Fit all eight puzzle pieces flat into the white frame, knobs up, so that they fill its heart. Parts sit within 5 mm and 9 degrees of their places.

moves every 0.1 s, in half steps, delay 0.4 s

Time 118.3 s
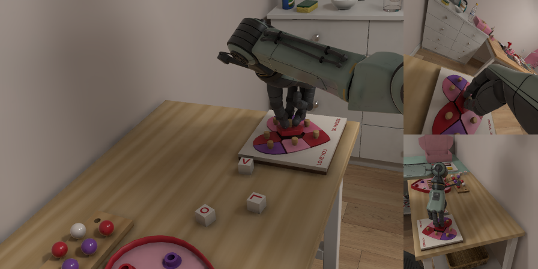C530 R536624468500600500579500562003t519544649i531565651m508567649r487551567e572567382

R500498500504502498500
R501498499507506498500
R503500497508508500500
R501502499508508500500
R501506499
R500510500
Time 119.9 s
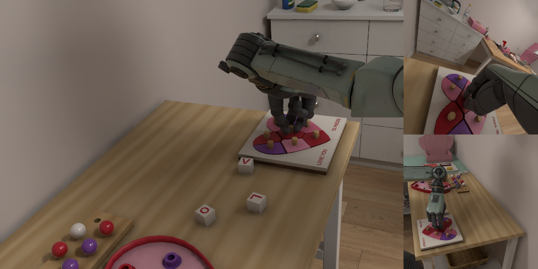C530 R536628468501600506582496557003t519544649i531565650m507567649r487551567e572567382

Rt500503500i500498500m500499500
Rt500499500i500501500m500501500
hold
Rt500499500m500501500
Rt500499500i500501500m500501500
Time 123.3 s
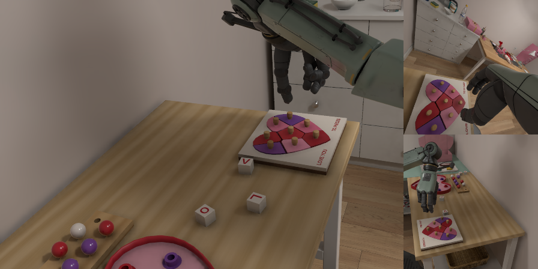C530 R540601459500600500582500557050t519522648i531591650m508591650r487548580e575567379

done
